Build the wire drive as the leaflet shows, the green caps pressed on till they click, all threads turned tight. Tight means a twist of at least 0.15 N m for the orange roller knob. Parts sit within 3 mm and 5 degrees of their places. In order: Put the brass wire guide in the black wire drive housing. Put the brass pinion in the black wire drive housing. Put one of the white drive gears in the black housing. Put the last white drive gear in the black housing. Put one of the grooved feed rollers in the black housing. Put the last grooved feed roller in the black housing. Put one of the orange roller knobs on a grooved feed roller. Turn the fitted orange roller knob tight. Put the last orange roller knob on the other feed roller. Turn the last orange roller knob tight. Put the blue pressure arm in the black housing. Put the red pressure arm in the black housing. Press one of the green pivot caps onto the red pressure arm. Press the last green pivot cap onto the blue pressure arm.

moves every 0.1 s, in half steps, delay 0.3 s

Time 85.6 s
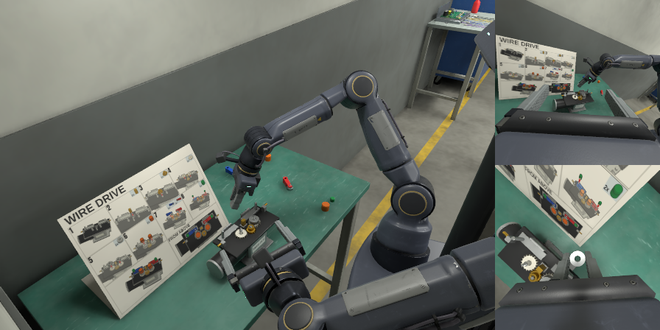C536 R487685456466594496485499599029e577603483 L501630370467521592589474538110e592586322

R514490436500474500500
R511502454500482500500
R508508467500488500500
R506512482
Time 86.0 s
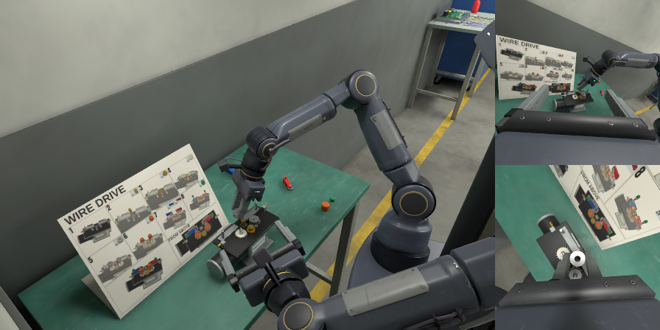C536 R490677436469594486459500591029e576603480 L501630370467521592589474538110e592586322

R504512492
R503506497
hold
hold
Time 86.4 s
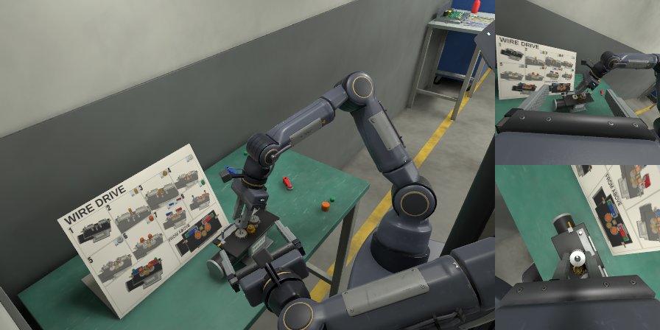C536 R492679429471594483450500587029e573603479 L501630370467521592589474538110e592586322

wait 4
R503500503
hold
hold
hold
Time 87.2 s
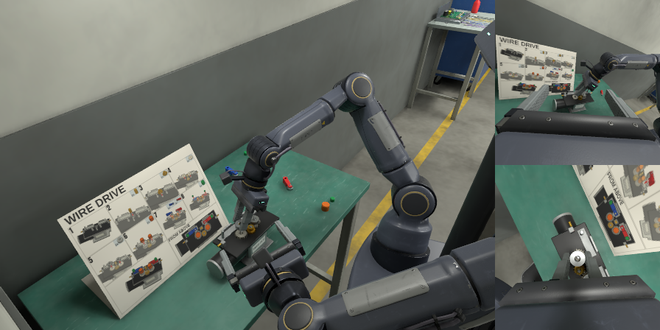C536 R492680429471594483450500587029e573604479 L501630370467521592589474538110e592586322

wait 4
R503502500
R503506500
R503510500
R502512499
R502516499
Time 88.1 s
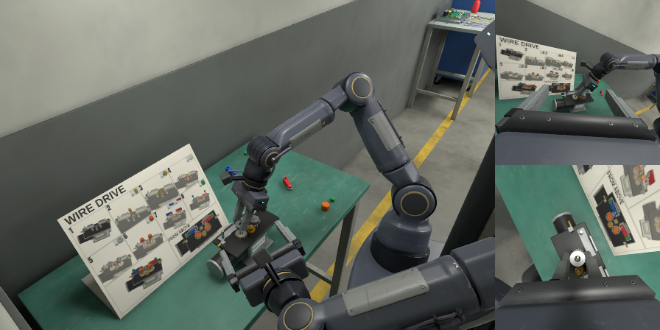C536 R492680429471594483450500587029e573604479 L501630370467521592589474538110e592586322

R503518500
R503518500
R503516500
R503512500
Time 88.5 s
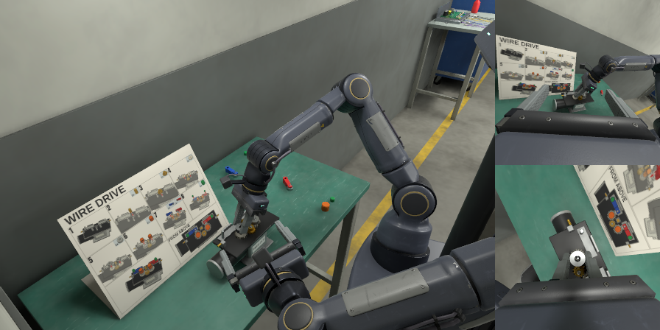C536 R492683429471594483450500587029e572604479 L501630370467521592589474538110e592586322

hold
hold
hold
R503500500500500500510
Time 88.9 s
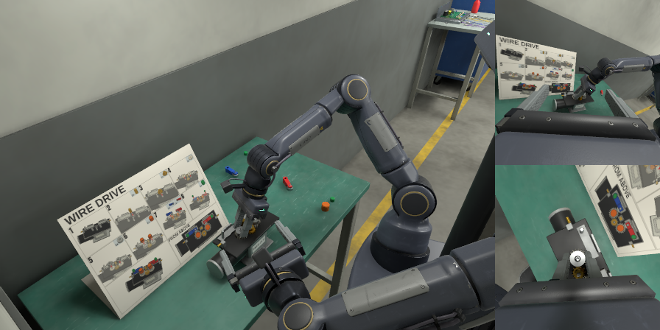C536 R492687429470594483450500587029e571605480 L501630370467521592589474538110e592586322

R503500500500500500507
hold
hold
R500498500
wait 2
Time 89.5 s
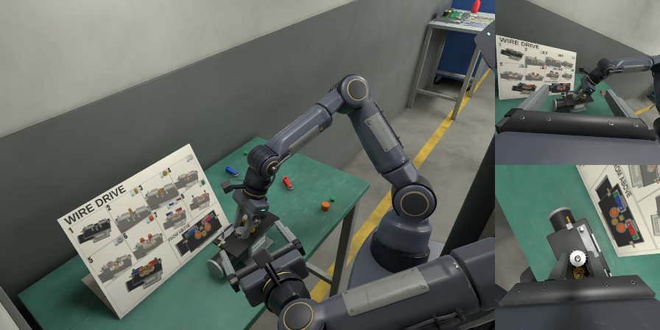C536 R492687429471594483450500587039e571605480 L501630370467521592589474538110e592586322

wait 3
R503486500
R504474502500500500506
R510464505500498500500
R519464510500494500500
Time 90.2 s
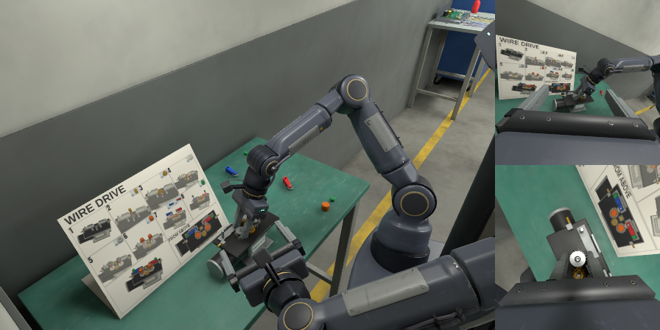C536 R492687429471594483450500587036e570605480 L501630370467521592589474538110e592586322

R539470524503486497500
R561484535503478495500
R576496546506468492500
R581504549506464492500
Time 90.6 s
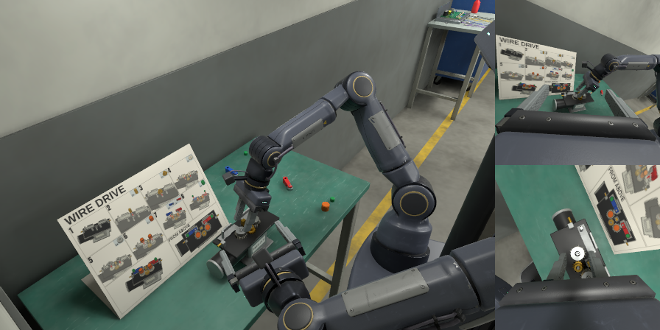C536 R494680430471594483448500585042e574603480 L501630370467521592589474538110e592586322

R581508549508462491500
R580512548508462491500
R578514549509462492500
R578516549509462492500e555486506
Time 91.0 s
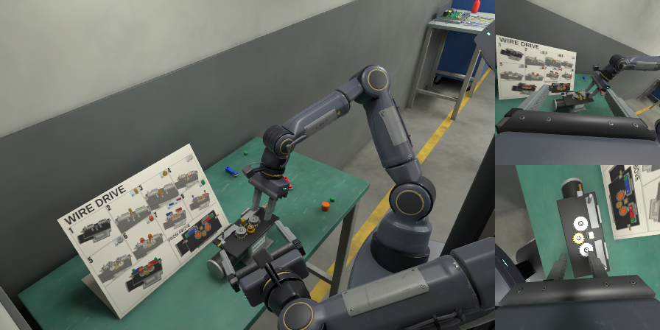C536 R509680440480596481430499572042e585601486 L501630370467521592589474538110e592586322

R578518549510462494500
R578520549510462494500
R577522550510462494500
R577524550512462495500
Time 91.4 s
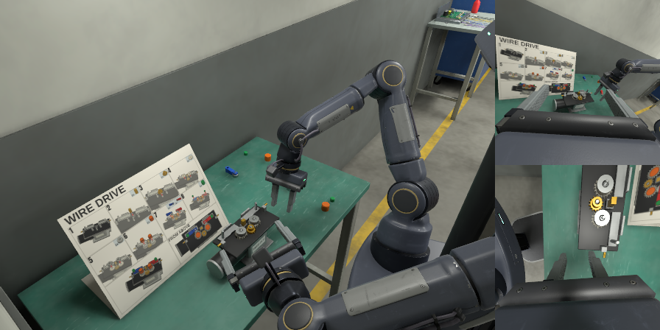C536 R525683450490598483413500550042e597599489 L501630370467521592589474538110e592586322

R577526550510462497500
R578528552512462498500
R578530552512462498500
R574532550512464498500
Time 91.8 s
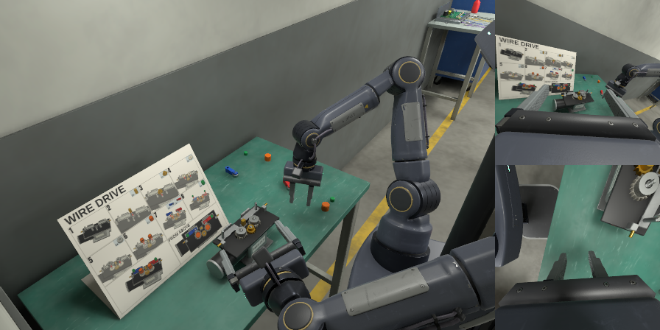C536 R541688460497599489403500525042e608596488 L501630370467521592589474538110e591585322

R566532544510470499500
R554530536507476499500
R542528527506482500500
R530524519503490500500
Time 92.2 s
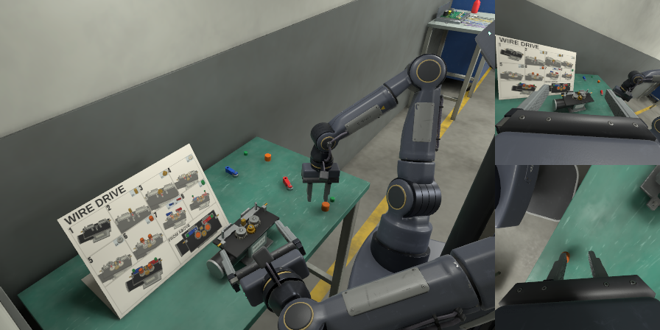C536 R554694469500600496400500502042e619592482 L501630370467521592589474538110e591585322

R518520511
R508516504
hold
hold
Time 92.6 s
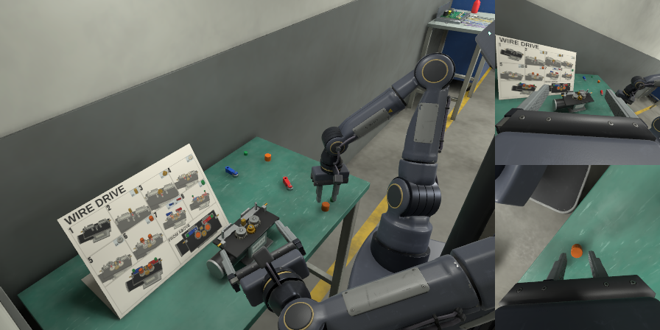C536 R564700476500600500401500488042e623590477 L501630370467521592589474538110e592585322

R500498500
hold
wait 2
R500504500
R499510498
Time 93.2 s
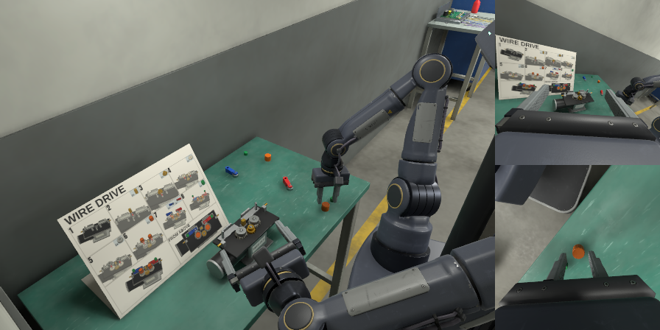C536 R564702476500600500401500489042e622591479 L501630370467521592589474538110e592585322

R499516498
R499518498500498500500
R500518500
R500518500501500502466
R502514499
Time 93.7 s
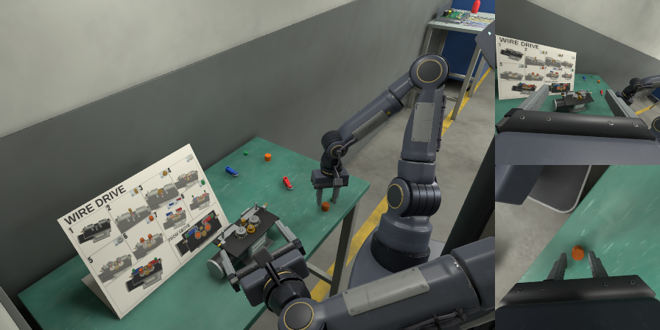C536 R564704476500600500401500489042e621592481 L501630370467521592589474538110e592585322

R503508500
hold
R502500499
R502500499500500500474
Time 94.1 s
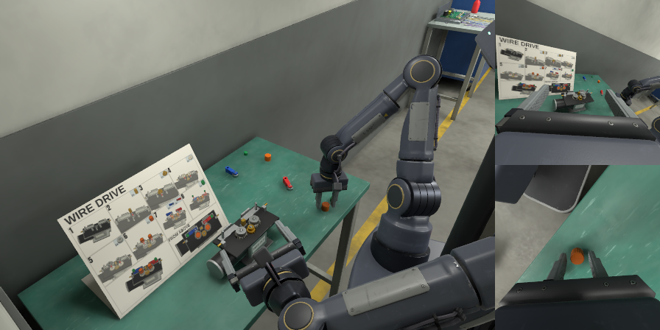C536 R564707476500600500401500488042e620594485 L501630370467521592589474538110e592585322

hold
hold
hold
R497490497
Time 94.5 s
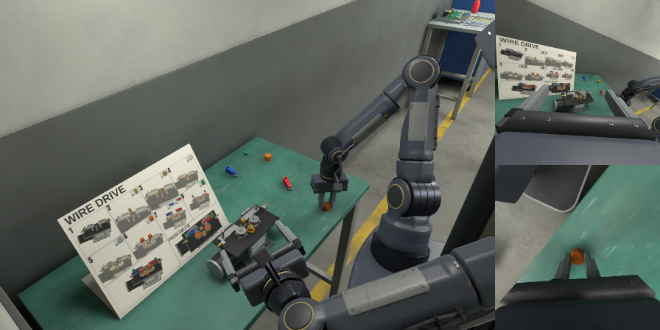C536 R564708476500600500401500488025e619594486 L501630370467521592589474538110e592585322

R489478493500496500500
R476466487500484500500
R462458477500472500500
R445452466500456500500
R431448459500442500500
R423450455500434500500
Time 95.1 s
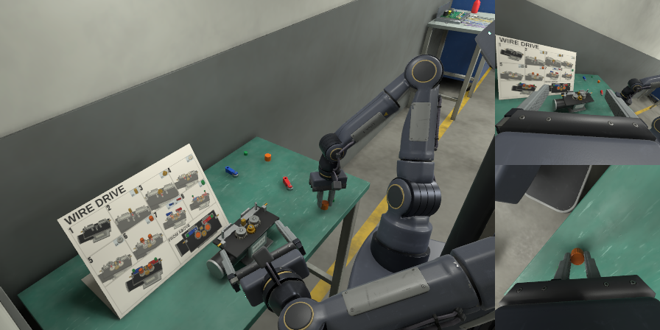C536 R562704475500600500401500484025e620594484 L501630370467521592589474538110e592585322

R421452454500428500500
R419456451500426500500
R420458452500428500500
R419460454500426500500
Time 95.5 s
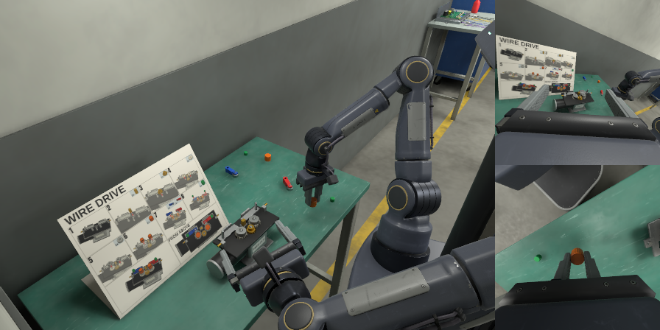C536 R548694467500600500414500449025e613597489 L501630370467521592589474538110e592585322

R419462454500426500500
R421468454500428500500
R420470452500426503500
R424474454500430503500
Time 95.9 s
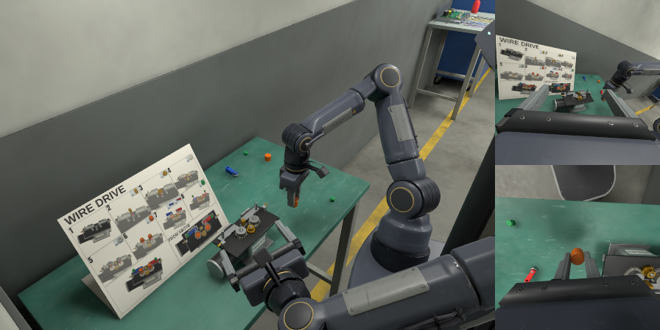C536 R531685457500600500453500412025e595606497 L501630370467521592589474538110e592585322

R431478459501438502500
R445486466500452500500
R457492474500464500500
R468500480498474501500
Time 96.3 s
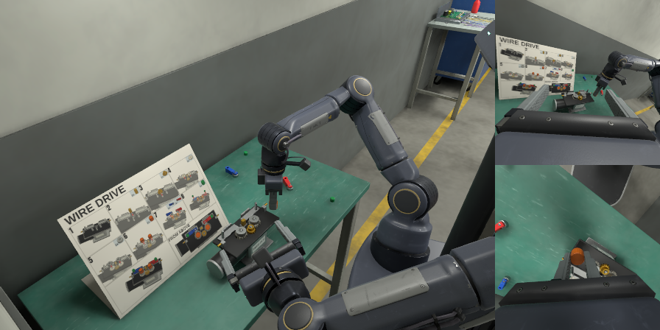C536 R515679448500600500502500400025e577614495 L501630370467521592589474538110e592585322

R477504485500482503500
R485508492501490502500
R493508495
R497506497
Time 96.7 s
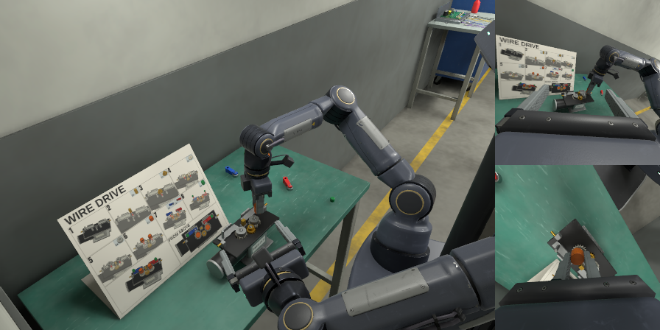C536 R505677442501600500530500405025e566619491 L501630370467521592589474538110e592585322

hold
hold
hold
hold
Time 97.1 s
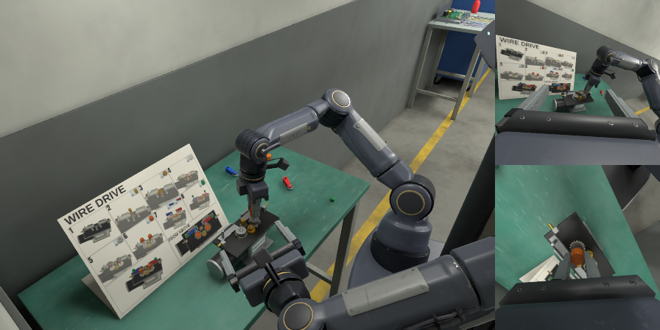C536 R502679441500600500534500406025e563621490 L501630370467521592589474538110e592585322

R503500500
R503502500
R503504500
R503506500
R501508502
R501510502
R503512500
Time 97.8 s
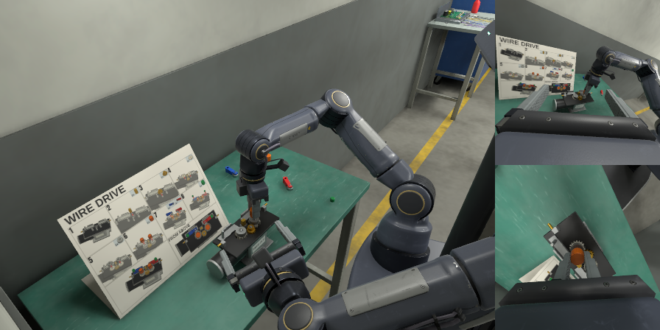C536 R502680441500600500534500406025e563621490 L501630370467521592589474538110e592585322

R503510500
R503506500
R504504499500500500500
hold
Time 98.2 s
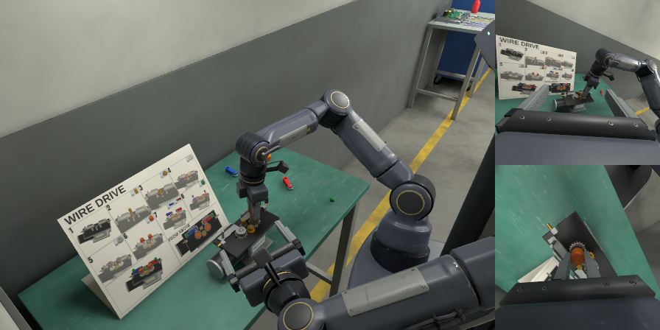C536 R502682441500600500534500406025e563622490 L501630370467521592589474538110e592585322

hold
R503504500500546500500
R503506500500590500500
R504504499500614500500
R504504499500616500500
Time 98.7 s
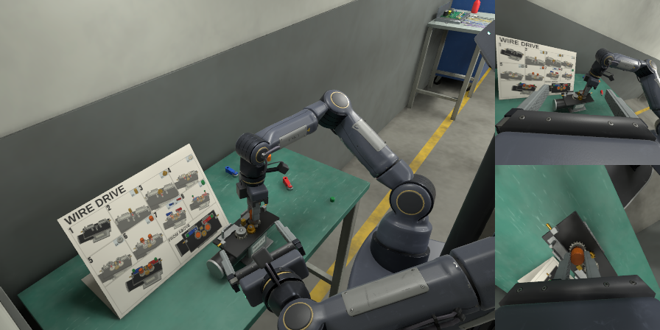C536 R502682441500600500532500405025e563622490 L501630370467521592589474538110e592585322

R504504499500618500500
R504504499500616500500
R503504497500616500500
R503504497500614500500
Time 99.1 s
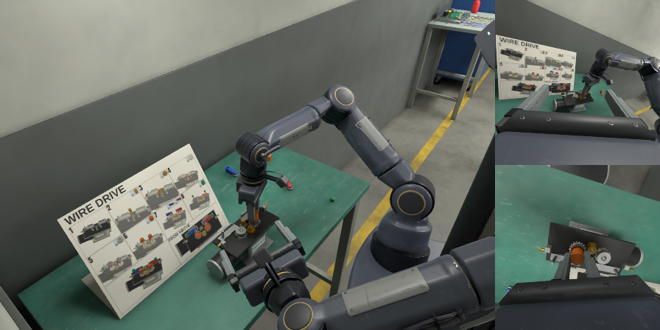C536 R502682441500600500455500410025e565617488 L501630370467521592589474538110e592585322

R503504497500618500500
R503504497500616500500
R503504497500616500500
R502504496500616500500
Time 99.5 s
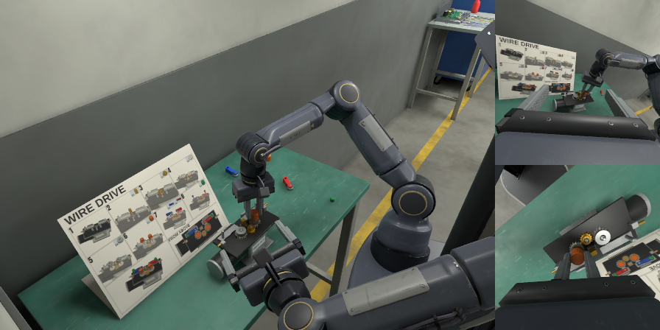C536 R502682441500600500408500461025e566612484 L501630370467521592589474538110e592585322

R500504497500616500500
R500504497500616500500
R500504497500616500500
R500504497500618500500
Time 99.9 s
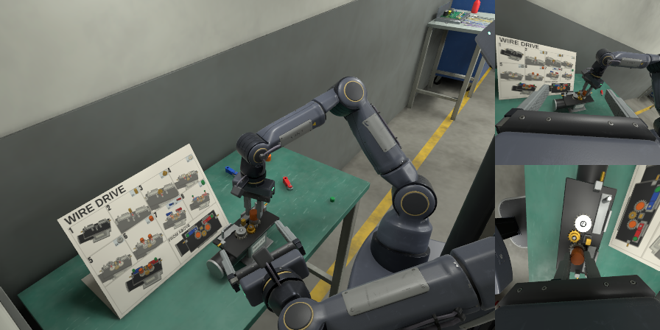C536 R502682441500600500413500550025e568607480 L501630370467521592589474538110e592585322

R499504498500618500500
R499504498500616500500
R499504498500616500500
R500504500500618500500
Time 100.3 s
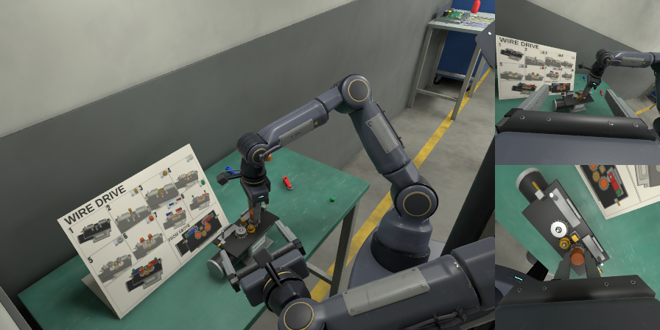C536 R503682441500600500467500594025e570603475 L501630370467521592589474538110e592585322

R500504500500616500500
R500504500500618500500
R500504500500618500500e501492483
R500504500500616500500e501496492
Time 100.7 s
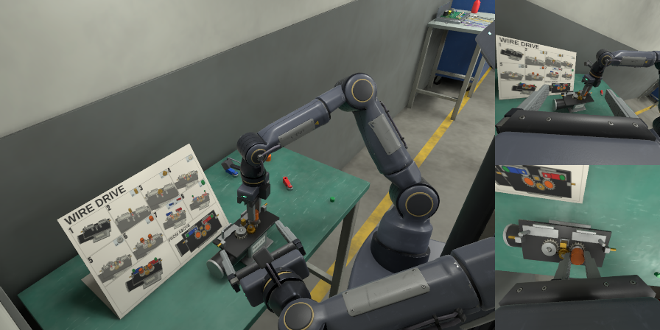C536 R503682441500600500555500584025e571600470 L501630370467521592589474538110e592585322

R501504502500616500500e499500498
R501504502500616500500e498502501
R501504502500616500500e499500498
R501504502500610500510
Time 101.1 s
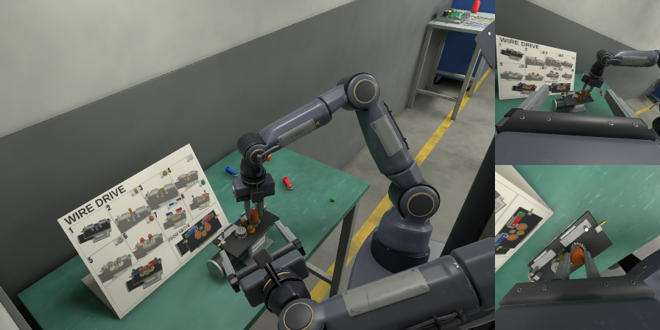C536 R502682441500600500599500516025e571598467 L501630370467521592589474538110e592585322

R501504502500572500508
hold
R503502500500506500500
R503498500500494500500
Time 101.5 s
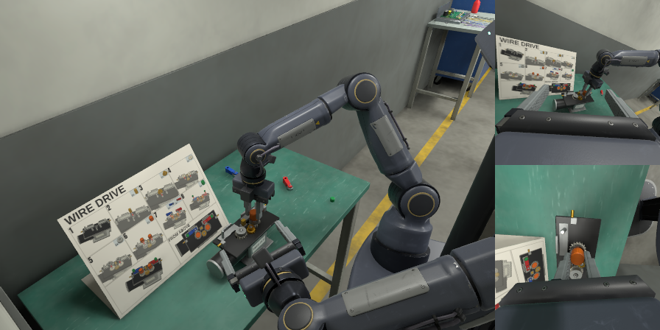C536 R502682441500600500582500443025e572597466 L501630370467521592589474538110e592585322

R503496500500456500500
R503498500500414500500
R501498502500392500500
R503500500500388500500
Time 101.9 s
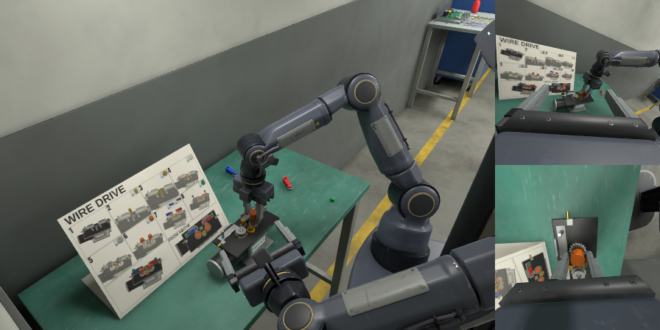C536 R502683441500600500580500439033e572597465 L501630370467521592589474538110e592585322

R503500500500386500500
R503500500498386501500
R500498500498386501500
R503498500500386500500
